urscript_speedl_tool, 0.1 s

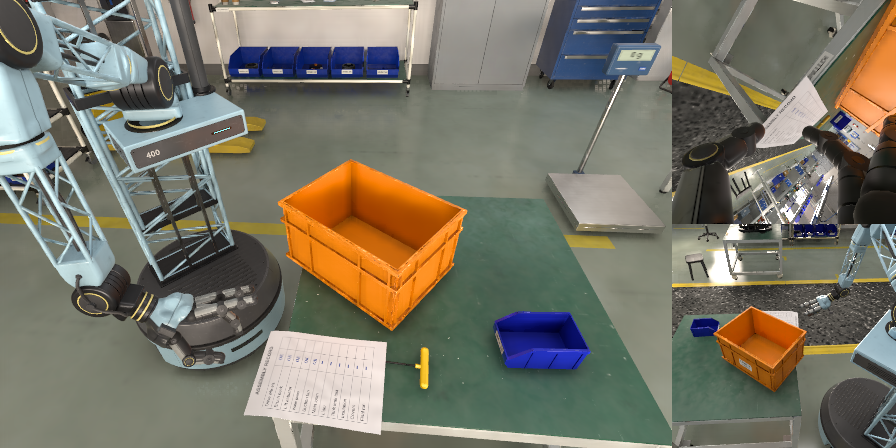R -273 751 486, 75 66 -2, 57 -63 53, 51, tips 0 -38 176, 30 125 157, 0 36 178, -30 125 157. Camera 1441, -2 64 77, 100 3 0

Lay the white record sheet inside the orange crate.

speedl(in_tool([0.018, -0.031, 0.015, -0.38, -0.30, 0.53]), a=5)
rq_move(170)
set_thumb([0.000, 0.000, 0.000])
set_index([0.000, 0.000, 0.000])
set_middle([0.000, 0.000, 0.000])
set_ring([0.000, 0.000, 0.000])
